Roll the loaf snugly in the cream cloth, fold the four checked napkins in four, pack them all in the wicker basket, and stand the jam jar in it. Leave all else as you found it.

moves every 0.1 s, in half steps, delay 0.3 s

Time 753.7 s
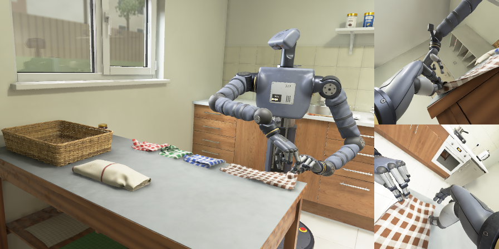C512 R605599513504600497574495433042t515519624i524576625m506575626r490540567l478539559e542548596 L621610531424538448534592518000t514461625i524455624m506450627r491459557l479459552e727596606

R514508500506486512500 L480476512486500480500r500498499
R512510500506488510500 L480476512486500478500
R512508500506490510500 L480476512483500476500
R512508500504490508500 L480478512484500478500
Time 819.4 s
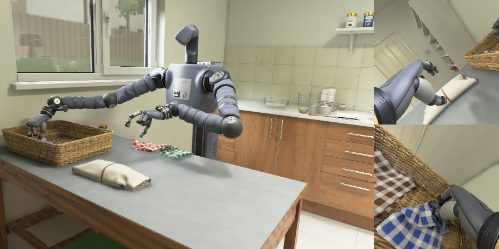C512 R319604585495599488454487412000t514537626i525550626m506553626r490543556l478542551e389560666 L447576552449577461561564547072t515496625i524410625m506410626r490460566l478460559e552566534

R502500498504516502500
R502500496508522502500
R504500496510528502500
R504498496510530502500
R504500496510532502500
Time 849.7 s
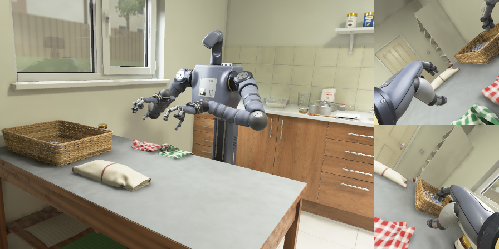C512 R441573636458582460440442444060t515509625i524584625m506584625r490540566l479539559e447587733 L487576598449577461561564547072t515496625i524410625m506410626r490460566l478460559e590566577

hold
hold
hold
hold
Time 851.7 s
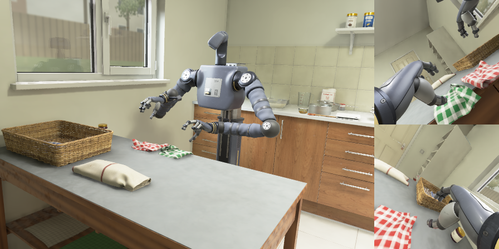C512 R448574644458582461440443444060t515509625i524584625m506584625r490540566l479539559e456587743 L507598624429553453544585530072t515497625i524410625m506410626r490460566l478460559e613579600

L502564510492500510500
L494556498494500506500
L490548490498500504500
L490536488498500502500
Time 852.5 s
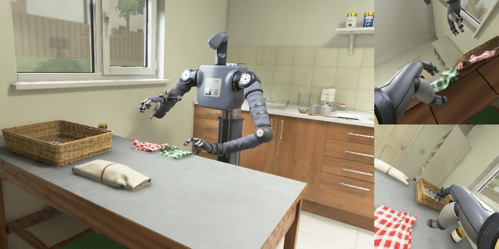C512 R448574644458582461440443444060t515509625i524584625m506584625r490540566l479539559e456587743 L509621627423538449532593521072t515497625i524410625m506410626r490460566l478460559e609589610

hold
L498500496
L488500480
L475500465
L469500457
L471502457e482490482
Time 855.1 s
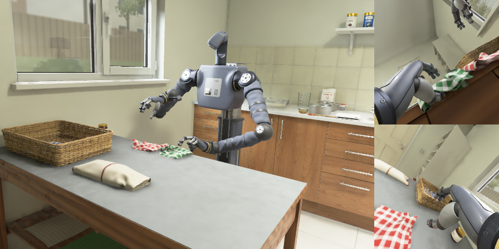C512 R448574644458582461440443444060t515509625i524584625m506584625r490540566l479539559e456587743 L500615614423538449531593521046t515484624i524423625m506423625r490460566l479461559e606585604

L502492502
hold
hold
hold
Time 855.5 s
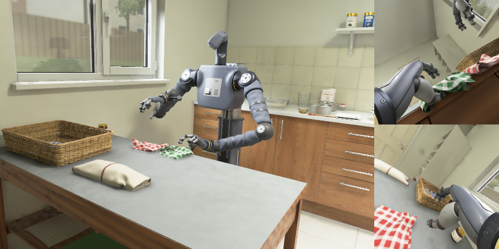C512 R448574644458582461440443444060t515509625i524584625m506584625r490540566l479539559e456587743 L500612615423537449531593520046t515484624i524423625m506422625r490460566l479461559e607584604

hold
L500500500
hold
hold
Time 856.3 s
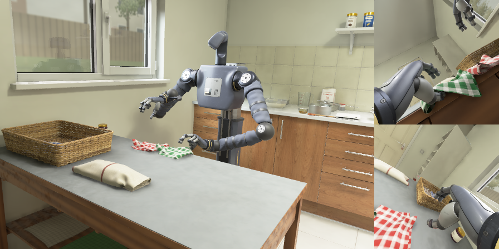C512 R448574644458582461440443444060t515509625i524584625m506584625r490540566l479539559e456587743 L500612615423537449531593521046t515484624i524423625m506422625r490460566l479461559e607584604

hold
R510510506496496502500t500499500i500501500m500501500
R518522512492494506500
R528534519488492510500
R537542523484488514500
R543548525484486514500
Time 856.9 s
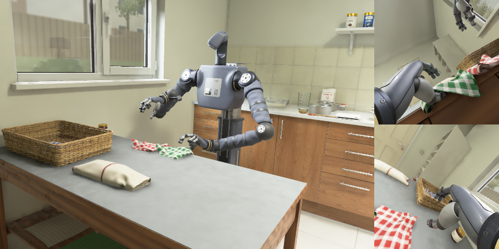C512 R448574644458581459441442444060t515509625i524584625m506585625r490540566l479539559e457587745 L500612615423537449531593521046t515484624i524423625m506422625r490460566l479461559e607584604

R543550525484486514500
R541550525482486514500e530486571
R541550525482486514500
R538548519484486514500
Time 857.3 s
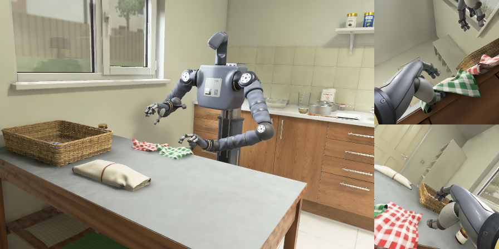C512 R455583648455573448451431446061t515508625i524585625m506585625r490540566l479539559e463588760 L500612615422537449531593520046t515484624i524423625m506422625r490460566l479461559e607584604

R534550513484488512500
R530552507484492510500
R528552501486494510500
R526552499486494510500
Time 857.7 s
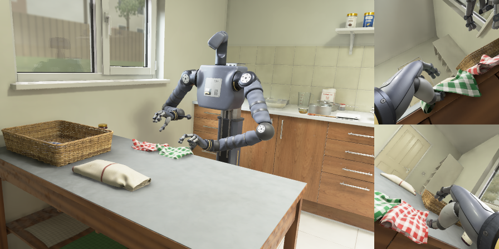C512 R464593653454560435465420451062t515508625i524585625m506585625r490540566l479539559e470585774 L500612615422537449531593520046t515484624i524423625m506422625r490460566l479461559e607584604

R524550497486494508500
R518548494486494508500
R512546490488496506500
R504544484492498504500
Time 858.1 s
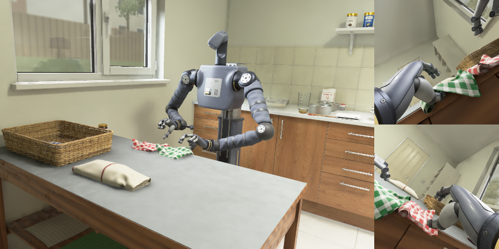C512 R470603653453551428473414457062t515508625i524585625m506585625r490540566l479539559e476588775 L500612615423537449531593520046t515484624i524423625m506422625r490460566l479461559e607584604

R498542480494498504500
R496534482496500504500
R496522488498500502500
R498512494498500500500
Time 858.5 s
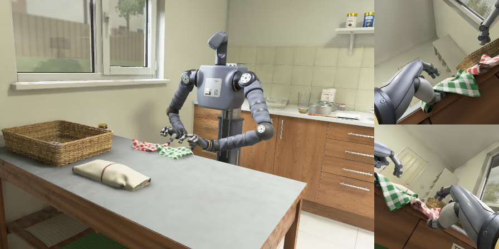C512 R473614651453540421479409465062t515508625i524585625m506585625r490540566l479539559e478592771 L500612615423537449531593521046t515484624i524423625m506422625r490460566l479461559e607584604

R500504498
hold
hold
R490498486
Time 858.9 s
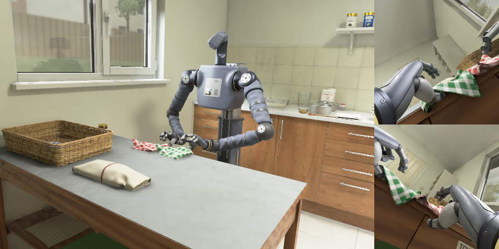C512 R473619648453537420481407468062t515508625i524585625m506585625r490540566l479539559e479594766 L500612615423537449531593521046t515484624i524423625m506422625r490460566l479461559e607584604

R479496472
R475496467
R477496466502500500500
R477496466
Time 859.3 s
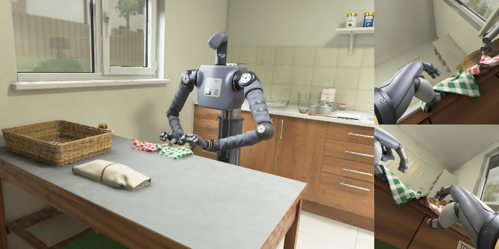C512 R472619647453537420481407468062t515508625i524585625m506585625r490540566l479539559e479594765 L500612615423537449531593520046t515484624i524423625m506422625r490460566l479461559e607584604

R479494470t500504500i500496500m500496500
R488494482t500511500i500488500m500488500
R496492494t500511500
R502490502t500509499i500496500m500496499
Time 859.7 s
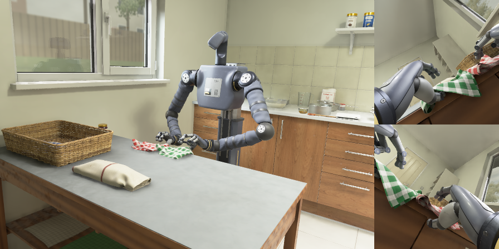C512 R467618641453538420481407467062t515508625i524585625m506585625r490540566l479539559e477596760 L500612615423537449531593521046t515484624i524423625m506422625r490460566l479461559e607584604

R502488502t502523495i499491498m500492497r500500498l500500498
R500488502t502522495i499490498m500491497r500500497
R500486502t502520495i499490498m499490498r500500497l500500497
R498486500t499492502i501505502m500504503r500500502l500500502
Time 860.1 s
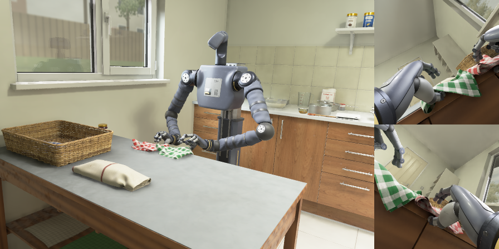C512 R465617638453538420481408467042t515517625i524574625m506574625r490540566l479539559e476596759 L500612615423537449531593521046t515484624i524423625m506422625r490460566l479461559e607584604

R498488498t499486503i501508502m500507503r500500502l500500502
R500490500
R500494502t499487502r500500501l500500501
Rt499487501m500501500
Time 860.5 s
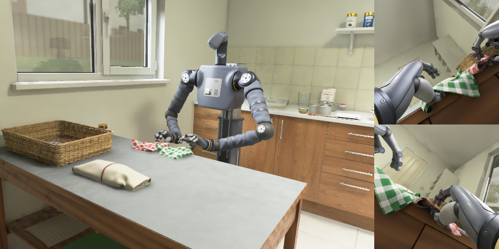C512 R466615638453538420481408467016t516533621i523565623m506565622r490540563l479539557e476596760 L500612615422537449531593520046t515484624i524423625m506422625r490460566l479461559e607584604

Rt499496500
Rt500502500
Rt500504500
hold
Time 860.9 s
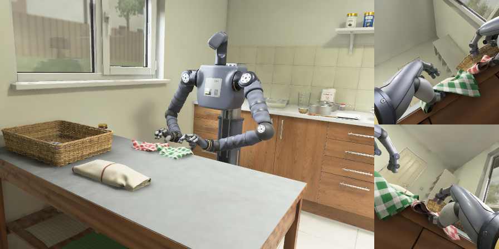C512 R466612638453538420481408467040t515517625i524573625m506573625r491540566l479539559e476595760 L500612615423537449531593520046t515484624i524423625m506422625r490460566l479461559e607584604

hold
Rt500501500
Rt500506500i500495500m500495500
hold
Rt500506500i500495500m500495500
Rt500505500i500495500m500495500
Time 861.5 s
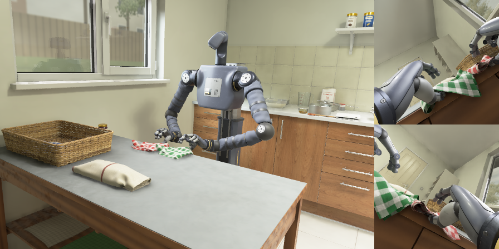C512 R466613638453538420481407467038t515520625i524573625m506573625r491540566l479539559e476595760 L500612615423537449531593521046t515484624i524423625m506422625r490460566l479461559e607584604

Rt500505500i500495500m500495500
Rt500506500i500495500m500495500
Rt500507499i500495500m500495500
Rt500508499i500495500m500495500
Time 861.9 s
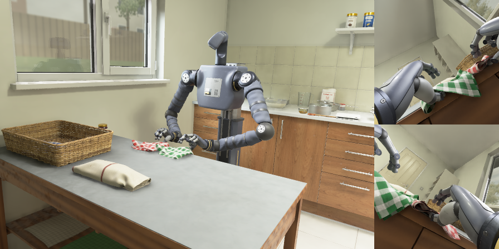C512 R466613638453538420481408467026t515526625i524567625m506567625r491540566l479539559e476595760 L500612615423537449531593520046t515484624i524423625m506422625r490460566l479461559e607584604

Rt500507499i500494500m500495500
Ri500494500m500495500
Rt500504500i500494500m500495500
Rt500504500i500494500m500495500
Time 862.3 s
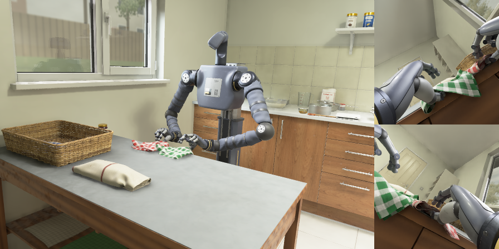C512 R466612638453538420481408467013t515532624i524560626m506561625r491540566l479539559e476595761 L500612615423537449531593520046t515484624i524423625m506422625r490460566l479461559e607584604

Rt500504500i500494499m500495499
Rt500505500i500493499m500494500
Rt500506500
Rt500502499m500493499
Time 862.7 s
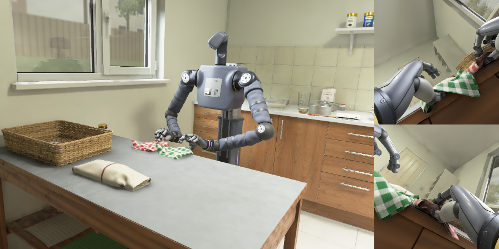C512 R466612638453538420481407467002t515537624i524554626m506555626r491540566l479539559e476595760 L500612615423537449531593520046t515484624i524423625m506422625r490460566l479461559e607584604

Rt501516495i497493498m499491496r500501499l500500499
Rt503531487i495487495m498485491r500500498l500500498
Rt506543477i493481490m497480486r500500497l501500497
Rt506544476i493480490m497479486r500500497
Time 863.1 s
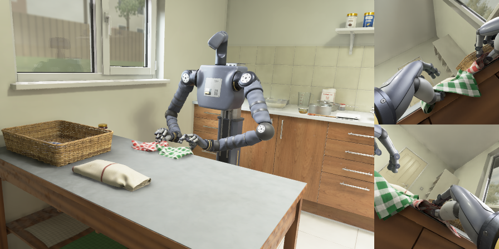C512 R466612638453538420481407467001t515535626i525550625m507552627r491540566l479539559e476595760 L500612615423537449531593521046t515484624i524423625m506422625r490460566l479461559e607584604

Rr500500497l501501497
Rr500500497
Rl500500498
Rm497478486r499500497l500500498
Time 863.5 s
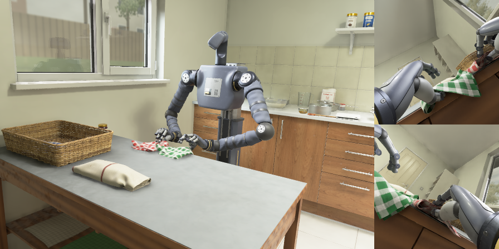C512 R466612638453538420481407467000t514536625i524549625m507553627r491540563l479539557e476595760 L500612615423537449531593521046t515484624i524423625m506422625r490460566l479461559e607584604

Rl500500498
R498498498502502500500r500501498l500501498
R496492496508502496500r500501498
R494488492514500492500l500501499
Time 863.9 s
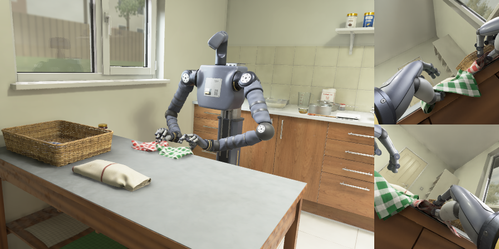C512 R466612638453538420481407467000t514536625i523549625m507552627r490540560l479540554e476595760 L500612615423537449531593521046t515484624i524423625m506422625r490460566l479461559e607584604

R490482490520500488500r500501499l500501499
R486476486526500485500
R486472484528500483500r500502499l500501499e488496494
R488472484526500483500e472492483
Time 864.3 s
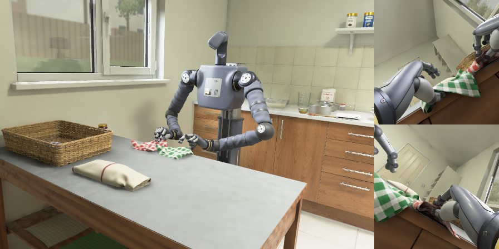C512 R465611637454546424477411461000t514536625i523549625m507552627r490541557l478541552e477595761 L500612615423537449531593520046t515484624i524423625m506422625r490460566l479461559e607584604

R486474482528500483500
R484476480530500483500
R480476480530500481500
R480476478530500481500
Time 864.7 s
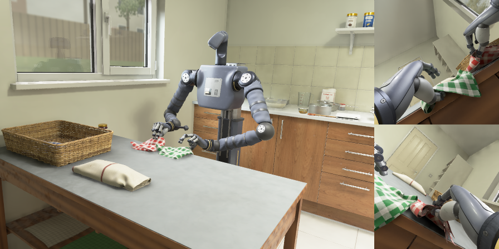C512 R462606635460562433468422447000t514537625i523549625m507552627r490542556l478542551e474594760 L500612615423537449531593520046t515484624i524423625m506422625r490460566l479461559e607584604

R480476478532500481500
R480474478530500483500
R479472476528500483500
R477470476526500483500
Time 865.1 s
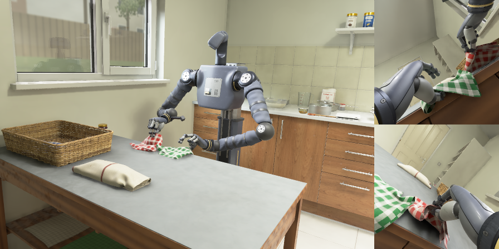C512 R458601630470582451458442430000t514537625i523549625m507552627r490543556l478542551e462591750 L500612615423537449531593520046t515484624i524423625m506422625r490460566l479461559e607584604

R478468478522500486500
R476468481520500488500
R476466479518500490500
R476464479518498490500e471464449
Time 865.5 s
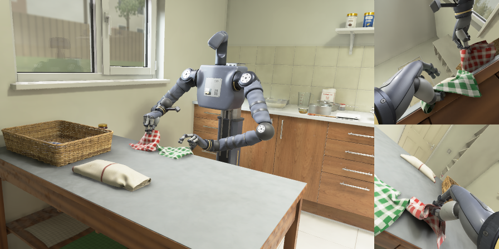C512 R454596627479592466453460421000t514537625i523549625m507552627r490543556l478542551e453585737 L500612615423537449531593521046t515484624i524423625m506422625r490460566l479461559e607584604

R476462483516500490500
R476460487514500492500
R478456488510500494500
R476454491508500496500
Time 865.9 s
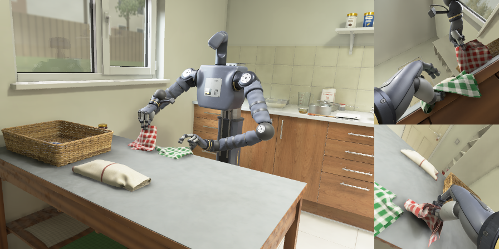C512 R448588622488597481450478416000t514537625i523549625m506552627r490543556l478542551e447579726 L500612615423537449531593521046t515484624i524423625m506422625r490460566l479461559e607584604

R476454493508500496500
R478456492508500496500
R482464494506500496500
R488476496504500498500
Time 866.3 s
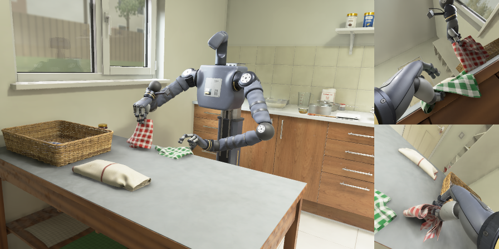C512 R443579620493599488449486415000t514537625i523549625m506552627r490543556l478542551e443572718 L500612615423537449531593521046t515484624i524423625m506422625r490460566l479461559e607584604

R494488498
hold
hold
hold
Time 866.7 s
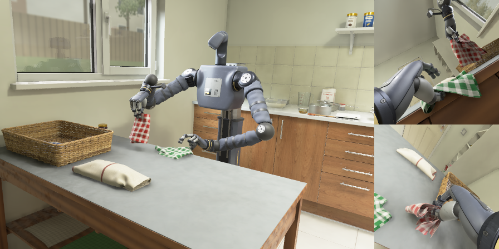C512 R440572619495600492449491414000t514537625i523549625m506552627r490543556l478542551e441567713 L500612615423537449531593521046t515484624i524423625m506422625r490460566l479461559e607584604

hold
hold
hold
hold
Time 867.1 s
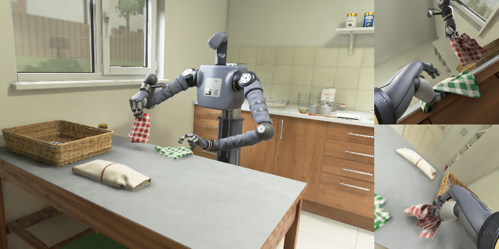C512 R440572619495600492449491414000t514537625i523549625m506552627r490543556l478542551e441566712 L500612615423537449531593521046t515484624i524423625m506422625r490460566l479461559e607584604

hold
hold
hold
hold
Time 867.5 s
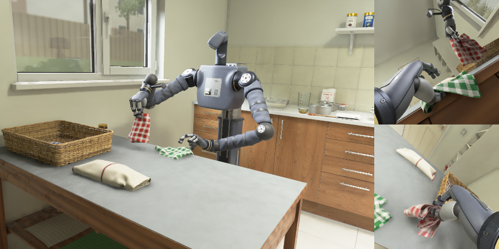C512 R440572619495600492449491414000t514537625i523549625m506552627r490543556l478542551e441566712 L500612615423537449531593521046t515484624i524423625m506422625r490460566l479461559e607584604

hold
hold
hold
hold
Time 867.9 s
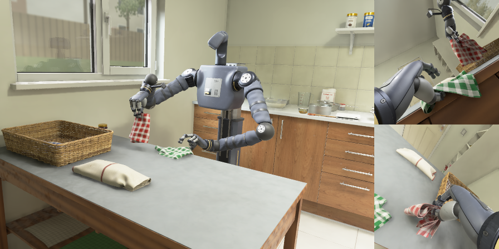C512 R440572619495600492449491414000t514537625i523549625m506552627r490543556l478542551e441566712 L500612615423537449531593521046t515484624i524423625m506422625r490460566l479461559e607584604

hold
hold
hold
hold
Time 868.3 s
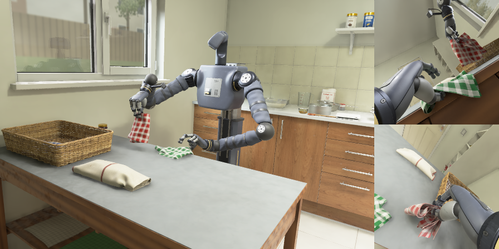C512 R440572619495600492449491414000t514537625i523549625m506552627r490543556l478542551e441566712 L500612615423537449531593521046t515484624i524423625m506422625r490460566l479461559e607584604

hold
hold
hold
hold
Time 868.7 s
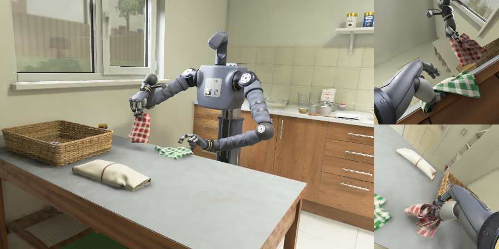C512 R440572619495600492449491414000t514537625i523549625m506552627r490543556l478542551e441566712 L500612615423537449531593521046t515484624i524423625m506422625r490460566l479461559e607584604

hold
hold
hold
hold
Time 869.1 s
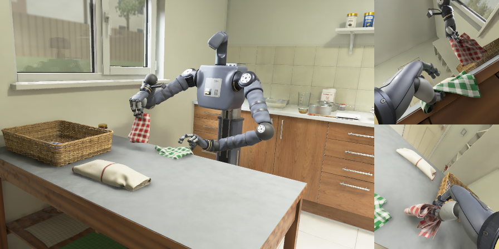C512 R440572619495600492449491414000t514537625i523549625m506552627r490543556l478542551e441566712 L500612615423537449531593521046t515484624i524423625m506422625r490460566l479461559e607584604

hold
hold
hold
hold
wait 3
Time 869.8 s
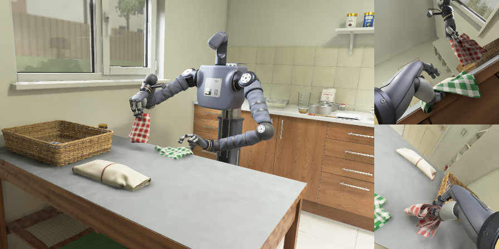C512 R440572619495600492449491414000t514537625i523549625m506552627r490543556l478542551e441566712 L500612615423537449531593521046t515484624i524423625m506422625r490460566l479461559e607584604

L500504500t500503500i500497500m500498500
L500510500t500504500i500496500m500496500e492500500
L500516502e490504502
L500520500e492506504
L500524500
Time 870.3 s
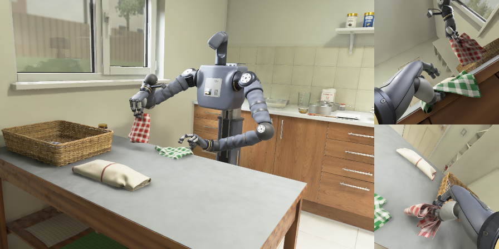C512 R440572619495600492449491414000t514537625i523549625m506552627r490543556l478542551e441566712 L500612615423537449531593520046t515484624i524423625m506422625r490460566l479461559e607584604

L500524502
L508522512502498500500
L518518522
L529514535
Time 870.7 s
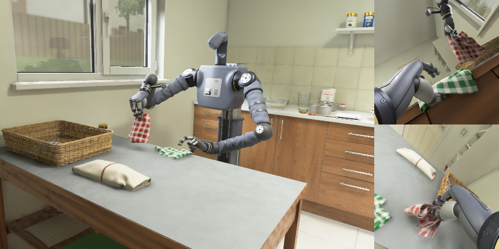C512 R440572619495600492449491414000t514537625i523549625m506552627r490543556l478542551e441566712 L500616615422537449531593520054t515487624i524419625m506419625r490460566l479461559e605585604

L535510543500500498500t500495500i500504500m500504500
L531496537502500496500i500505500
L523480528504500494500t500496500m500504500
L512462518508500490500t500492499i500503500m500503500r500500499e518484486
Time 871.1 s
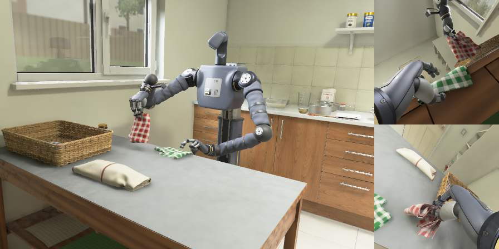C512 R440572619495600492449491414000t514537625i523549625m506552627r490543556l478542551e441566712 L504620619423538449531593521054t515487624i524419625m506418625r490460566l479461559e607588608

L504448508510500486500t500499500i500501500m500501500
L500442504510502484500t500501500
L498442500510500484500i500499500
L490448488512500484500
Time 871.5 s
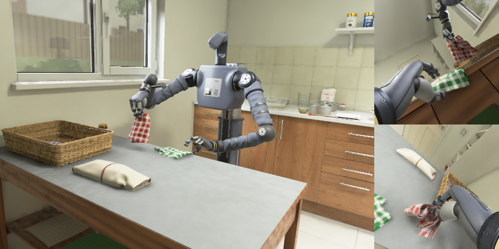C512 R440572619495600492449491414000t514537625i523549625m506552627r490543556l478542551e441566712 L509617626425543450536590525043t515482624i524424625m506423625r490460566l479461559e611587608

L477458476514500482500
L465470459514500478500e479470464
L455480445515500476500e471466459
L451482439517500476500e467462459
